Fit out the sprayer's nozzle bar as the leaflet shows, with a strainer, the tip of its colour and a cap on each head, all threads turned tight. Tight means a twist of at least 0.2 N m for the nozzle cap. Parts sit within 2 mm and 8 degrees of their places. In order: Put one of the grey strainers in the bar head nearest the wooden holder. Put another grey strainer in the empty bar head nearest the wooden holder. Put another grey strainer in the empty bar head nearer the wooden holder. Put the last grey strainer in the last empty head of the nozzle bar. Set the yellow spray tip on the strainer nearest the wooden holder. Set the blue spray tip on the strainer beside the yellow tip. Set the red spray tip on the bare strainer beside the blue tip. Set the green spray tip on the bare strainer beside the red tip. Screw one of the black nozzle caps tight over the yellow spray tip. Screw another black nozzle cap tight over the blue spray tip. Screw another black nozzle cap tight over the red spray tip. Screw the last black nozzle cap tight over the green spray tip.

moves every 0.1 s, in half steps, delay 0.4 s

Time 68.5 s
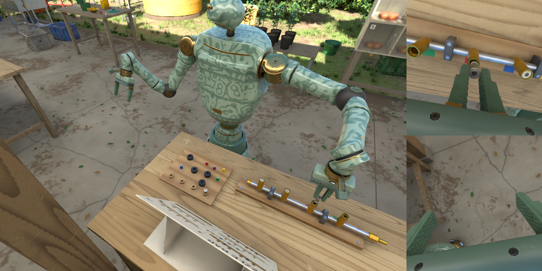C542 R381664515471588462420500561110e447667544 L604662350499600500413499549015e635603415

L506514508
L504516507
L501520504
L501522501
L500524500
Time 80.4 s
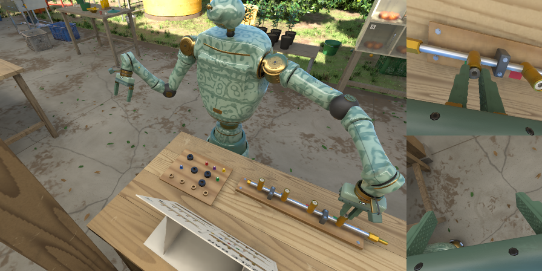C542 R381664515471588462420500561110e447667544 L626672339500600500413500549024e630609411

L483456511
L455456531
L432466548
L418484557
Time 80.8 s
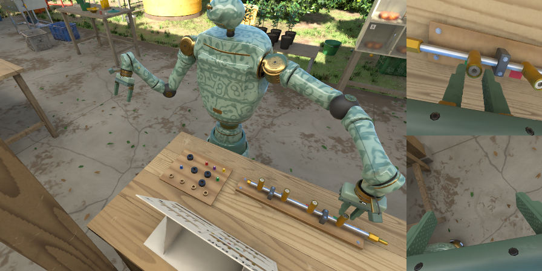C542 R381664515471588462420500561110e447667544 L626671339500600500413500549024e630608411

L413496560
R500500500 L411500561
L411500561
L411500561
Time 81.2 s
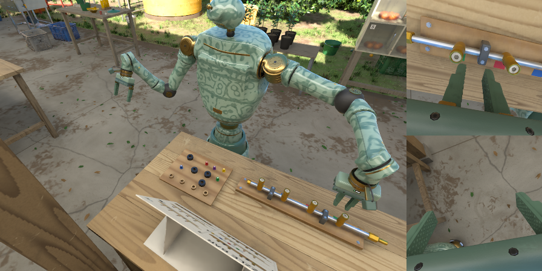C542 R381664515471588462420500561110e447667544 L615662346500600499413501549024e637602416

L410500560
L408500561
L411500561
L411500561
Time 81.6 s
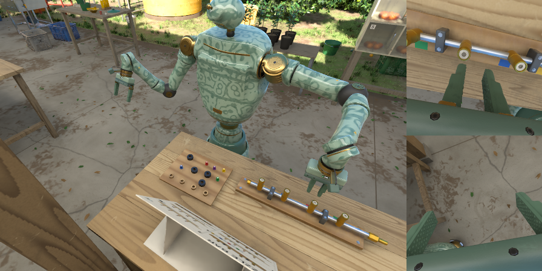C542 R381664515471588462420500561110e447667543 L599662357501600499413501549024e638601417

L410498560
L411498558
L413500560
L413502560
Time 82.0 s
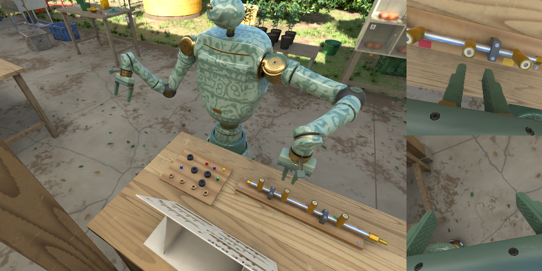C542 R381664515471588462420500561110e447667543 L577663371501600500413501549024e634605414

L413508560
L415520557
L418536554
L424552551
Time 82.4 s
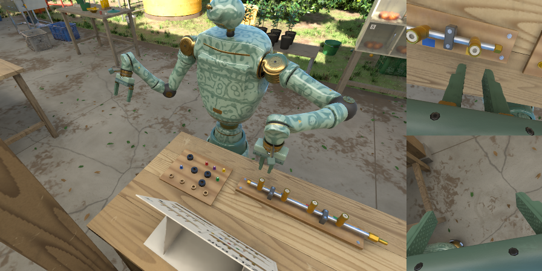C542 R381664515471588462420500561110e447667543 L560663382500600500413500549024e627610409

L432562546
L439564541500500503500
L452556534
L466542526
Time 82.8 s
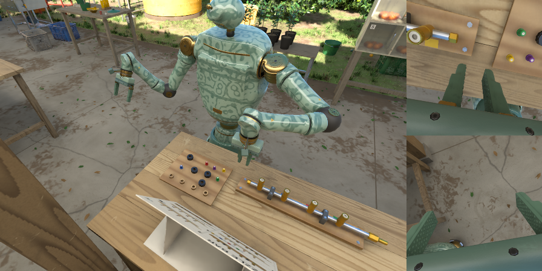C542 R381664515471588462420500561110e447667543 L542667394501600500413501549024e613618402

L480524514
L492510506
hold
hold
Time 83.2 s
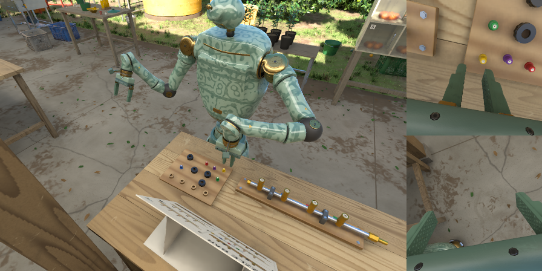C542 R381664515471588462420500561110e447667543 L528680403500600500413500549024e600628401

hold
L501512499
L501526496
L501534496
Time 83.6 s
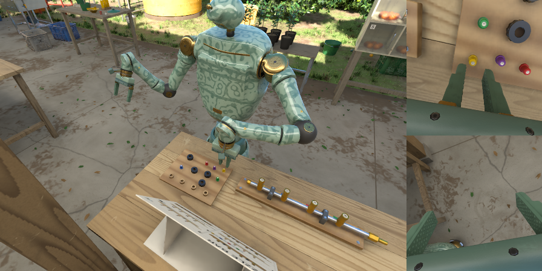C542 R381664515471588462420500561110e447667543 L526684405500600500413500550024e597631402

L501534499
L501526501
L500514500
L500506500
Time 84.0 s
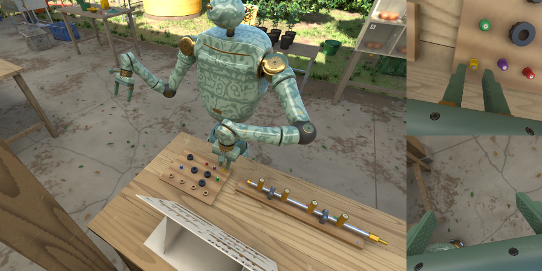C542 R381664515471588462420500561110e447667543 L526688404500600500413500550024e598632402

hold
hold
L500500500500500500485
hold
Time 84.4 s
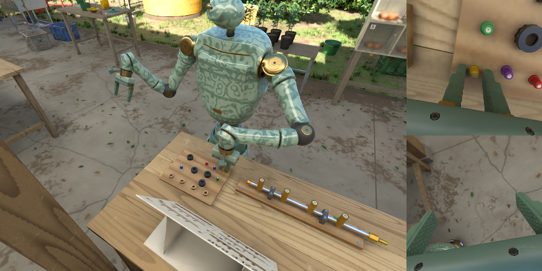C542 R381664515471588462420500561110e447667543 L526693404500600500413500550024e598635404

hold
hold
L501500501500500500497
L501500501500500500506
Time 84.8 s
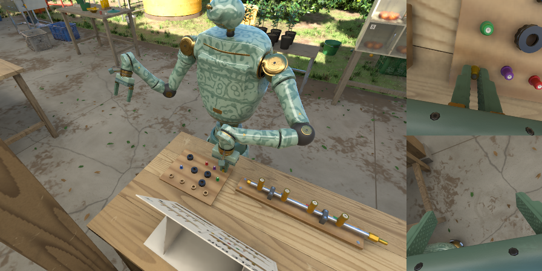C542 R381664515471588462420500561110e447667543 L526693404500600500413500550011e598635404

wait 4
L500482500
L501460499
L508436494
L518422487
L532416473
L547418462
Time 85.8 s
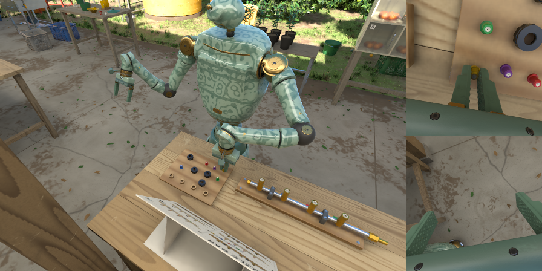C542 R381664515471588462420500561110e447667543 L526690404500600500413500550011e598635403

L559428452
L568442443
L575464436
L578486433
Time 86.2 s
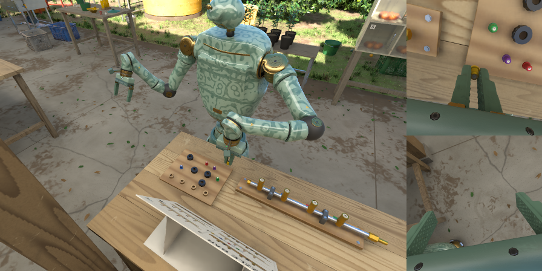C542 R381664515471588462420500561110e447667543 L531674400499600500413499550011e602625400

L576506437
L569516442499500499500
L554518455
L535516470
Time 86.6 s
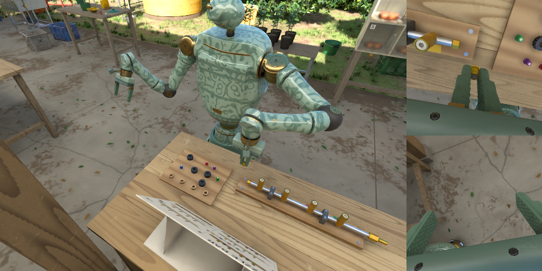C542 R381664515471588462420500561110e447667543 L548663385499600501413499550011e618614403

L518510487
hold
hold
L500500500
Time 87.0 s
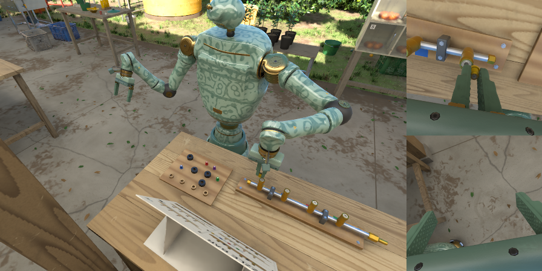C542 R381664515471588462420500561110e447667543 L559666376500600500413500550011e624612407

hold
L501504504
L503508508
L504510507
L503510506
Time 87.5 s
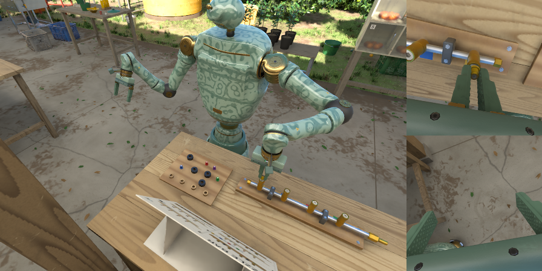C542 R381664515471588462420500561110e447667543 L561667375500600500413500550011e625612407

L501510504
L501510501
L500508500
L500508500
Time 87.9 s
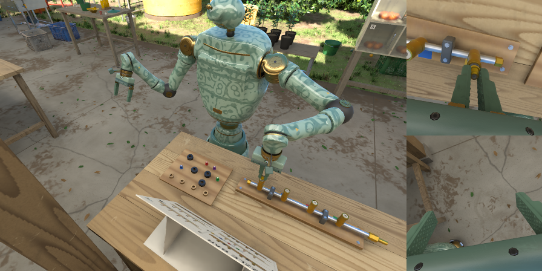C542 R381664515471588462420500561110e447667543 L561669376500600500413500550011e626612408

hold
hold
hold
L501500501500500500511
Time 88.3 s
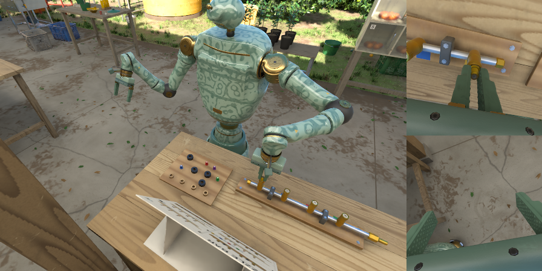C542 R381664515471588462420500561110e447667543 L561671376500600500413500550011e626613408

hold
hold
hold
L499486501
L496466501
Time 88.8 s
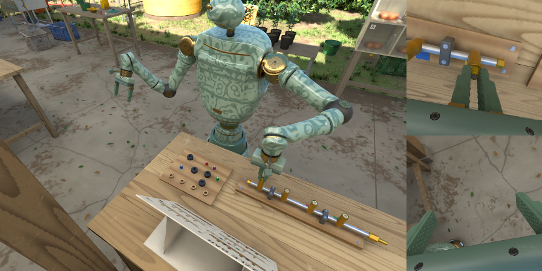C542 R381664515471588462420500561110e447667543 L561672376500600500413500550021e626613408

L477456509
L444460523
L414472533
L400486539
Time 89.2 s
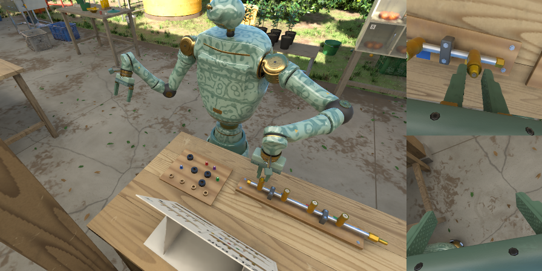C542 R381664515471588462420500561110e447667543 L561670377500600500413500550022e626613408

L397496541500500500503
L397498541
L397498541e404518478
L397498541e401516483
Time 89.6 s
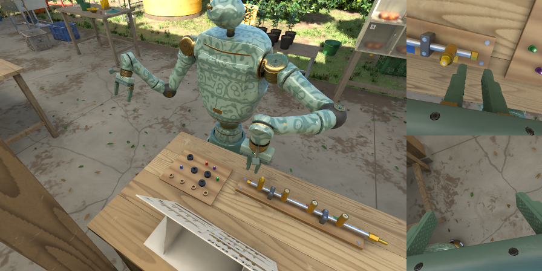C542 R381664515471588462420500561110e447667543 L547663382500600500413500550022e618614404

L397500541e401512489
L397500541e400508496
L398506540
L401516540
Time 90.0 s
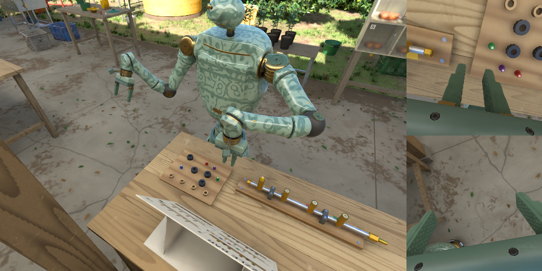C542 R381664515471588462420500561110e447667543 L525662390500600500413500550025e598617397

L405534539
L411550536
L418562531e425546538
L428568527e435550543
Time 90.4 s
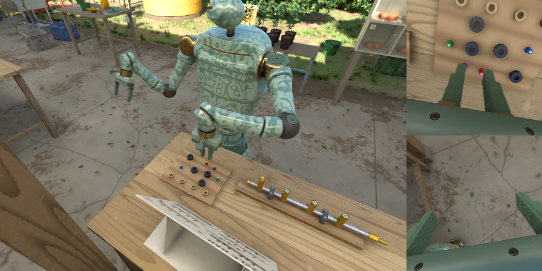C542 R381664515471588462420500561110e447667543 L503664398501600500413500550025e576619396

L442562524
L458548517
L476528510
L492512503
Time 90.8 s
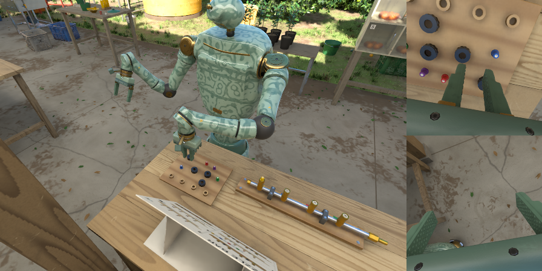C542 R381664515471588462420500561110e447667543 L484675406501600500413501550025e557625402

hold
hold
hold
L501514499
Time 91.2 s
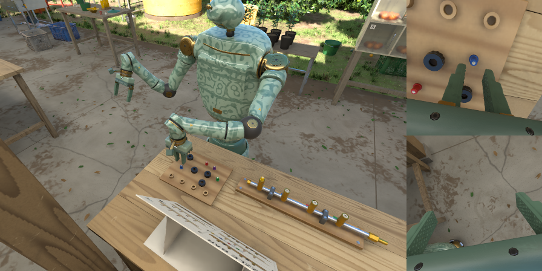C542 R381664515471588462420500561110e447667543 L476684409501600500413501550025e547631408

L501528499
L503534500
L503534500
L501526499
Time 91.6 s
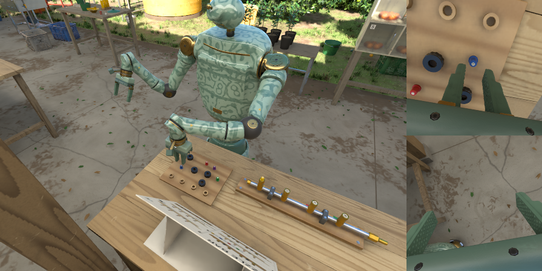C542 R381664515471588462420500561110e447667543 L475684408500600500413500550025e547631409

L500516500
L501506501
hold
hold
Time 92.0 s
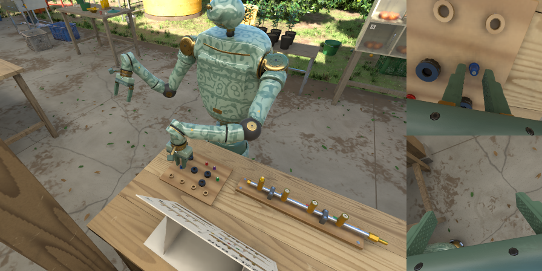C542 R381664515471588462420500561110e447667543 L476691408500600500413500550025e548635410

hold
L500500500500500500484
hold
hold
L500498500
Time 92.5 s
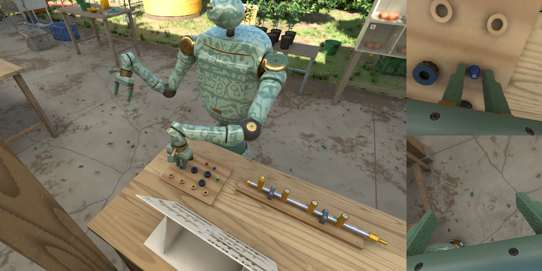C542 R381664515471588462420500561110e447667543 L476693408500600500413500550025e548636411

hold
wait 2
L501482501
L503460500
L511436494
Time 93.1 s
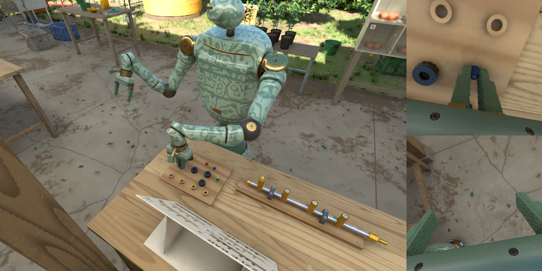C542 R381664515471588462420500561110e447667543 L476693408500600500413500550011e548636411

L524422490
L544418481
L561422476
L575432467
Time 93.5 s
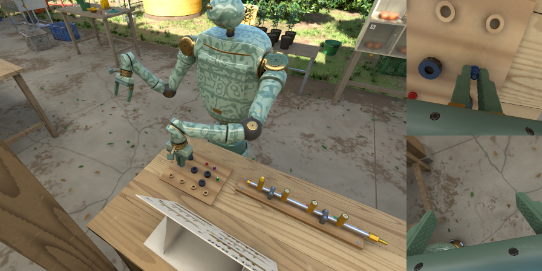C542 R381664515471588462420500561110e447667543 L476687408500600500413500550011e548634410

L583442464e579470466
L590460460
L597476459
L599488457
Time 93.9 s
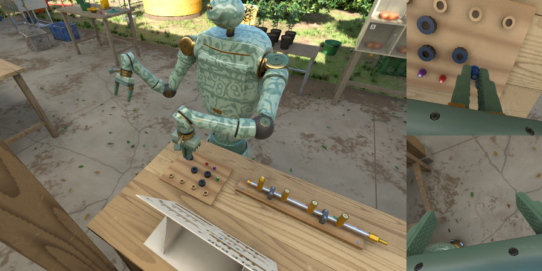C542 R381664515471588462420500561110e447667543 L486670404500600500413500550011e556625402

L599496457
L600502456e596500505
L600500456e595500512
L600500459
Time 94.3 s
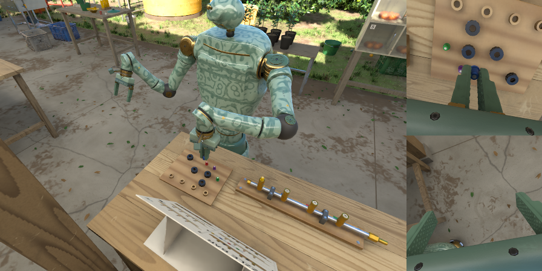C542 R381664515471588462420500561110e446668544 L506662395499600500413499550011e574620396

L599500457
L599502457
L599500457
L599500457
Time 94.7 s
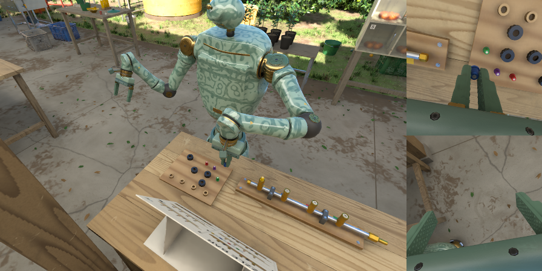C542 R381664515471588462420500561110e447667543 L527662386499600500413499550011e595619397

L596500457
L596502457
L597504459
L593510460
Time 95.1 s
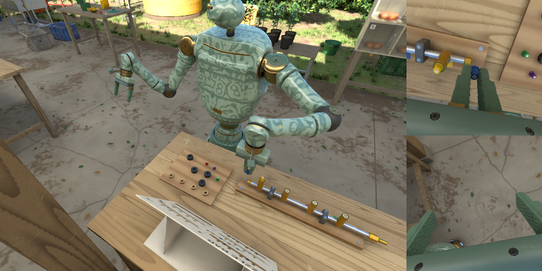C542 R381664515471588462420500561110e447667543 L549663377500600500413499550011e614616402

L585516463
L565518471
L542516483
L520510491
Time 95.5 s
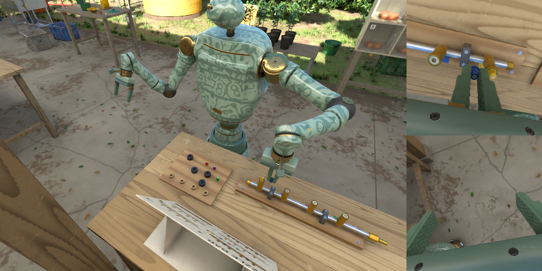C542 R381664515471588462420500561110e447667543 L572664367500600500413499550011e630609410

L507502499
hold
hold
L501504504
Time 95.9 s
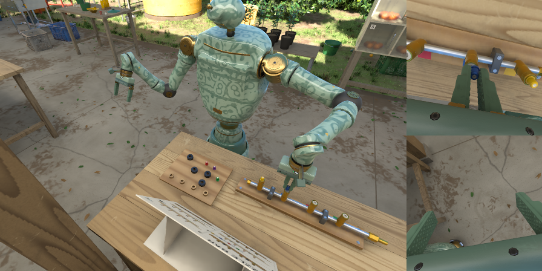C542 R381664515471588462420500561110e447667543 L582667363500600500413500550011e633607413

L504508507
L504510507
L503510506
L501510504
L500510503
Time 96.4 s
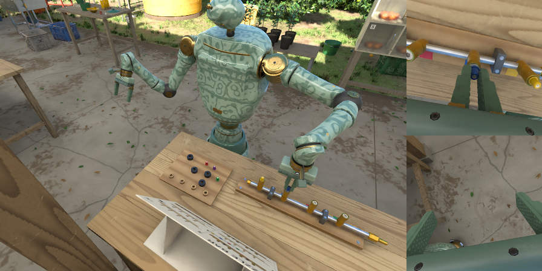C542 R381664515471588462420500561110e447667543 L582668363500600500413500550011e634606414

L500510500
L500508500
L500504500
hold
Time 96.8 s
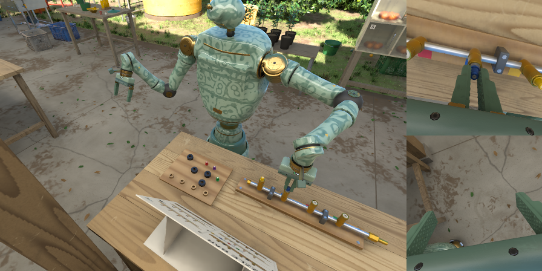C542 R381664515471588462420500561110e447667543 L583670364500600500413500550011e634606414

hold
L500500500500500500511
hold
hold
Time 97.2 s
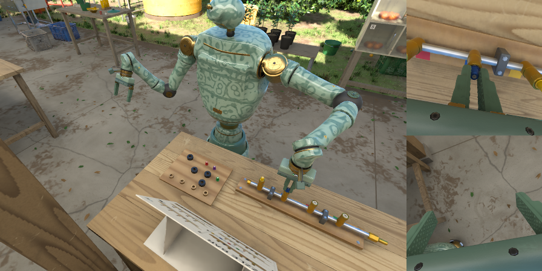C542 R381664515471588462420500561110e447667543 L583672364500600500413500550011e634607414

hold
L500494503
L499476501
L492458506
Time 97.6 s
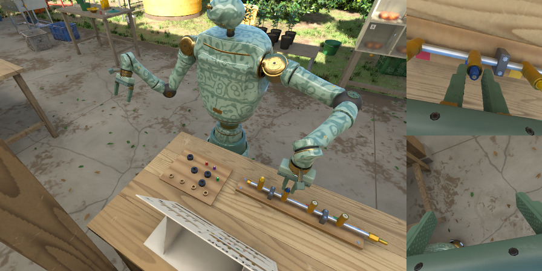C542 R381664515471588462420500561110e447667543 L583672364500600500413500550022e634607414

L463456526
L435466545
L415482557
L410492560500500500503
L407498563
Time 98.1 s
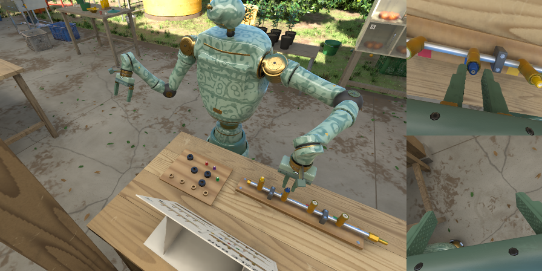C542 R381664515471588462420500561110e447667543 L582667365500600500413500550022e634606414

L407500563
L407500563
L408498561
L408498561
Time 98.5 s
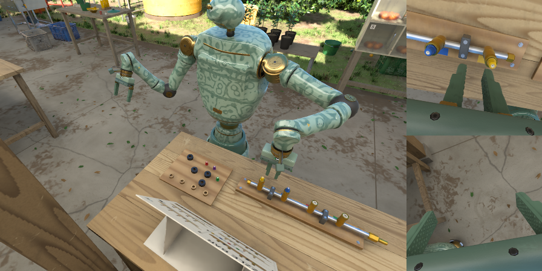C542 R381664515471588462420500561110e447667543 L565662375500600500413500550025e629609410

L408502564
L410512563
L413524560e412534486
L417542555
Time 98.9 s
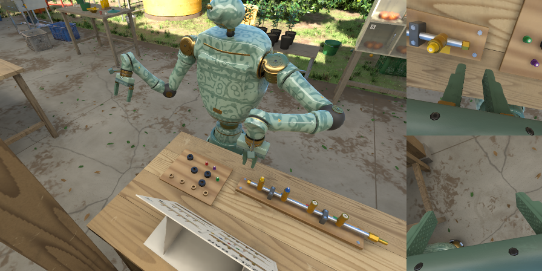C542 R381664515471588462420500561110e447667543 L543662390500600500413500550025e611617401

L424556551
L432564546
L439566541500500503500
L455554531
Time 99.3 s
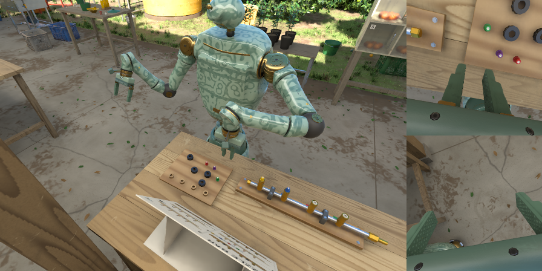C542 R381664515471588462420500561110e447667543 L525665401501600500413501550025e596621397

L470538521e475534517
L487518510e489522511
L497506503
hold
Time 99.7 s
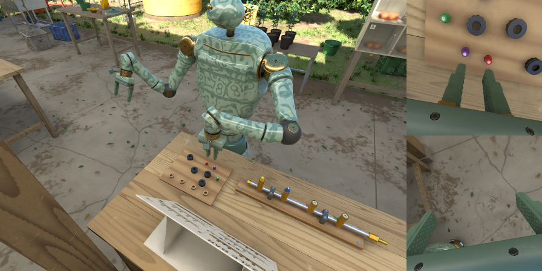C542 R381664515471588462420500561110e447667544 L510679411501600500413501550025e580631400

hold
L501512501
L501528501
L500536500
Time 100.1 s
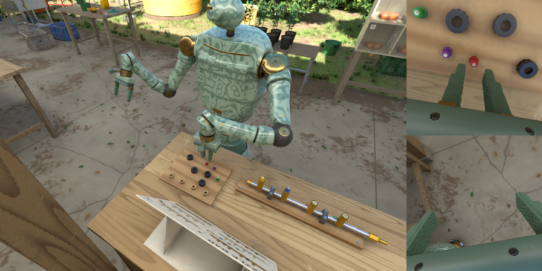C542 R381664515471588462420500561110e447667544 L506684414500600500413500550025e576636402

L500534500
L501526501
L501514501
L500506500
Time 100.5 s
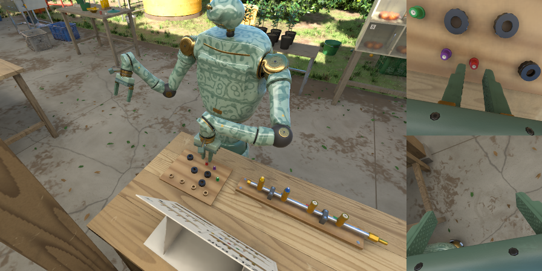C542 R381664515471588462420500561110e447667544 L506687414500600500413500550025e577637403

hold
hold
L501498501500500500484
hold
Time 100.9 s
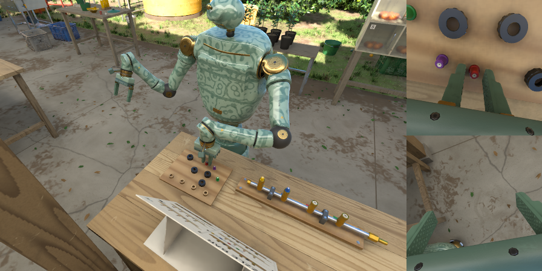C542 R381664515471588462420500561110e447667544 L506693414500600500413500550025e577641405

hold
hold
hold
hold
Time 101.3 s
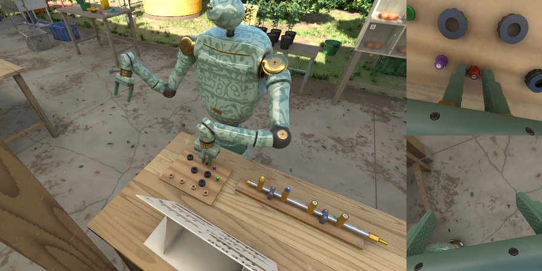C542 R381664515471588462420500561110e447667544 L506693414500600500413500550011e577641405

L500482500
L501460499
L510436493
L523422486
L541418476
L558420464e554448480
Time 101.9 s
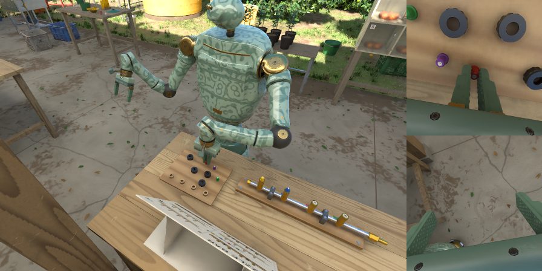C542 R381664515471588462420500561110e447667544 L506689414500600500413500550011e577638403

L568430454
L576444449
L583462445
L589478442
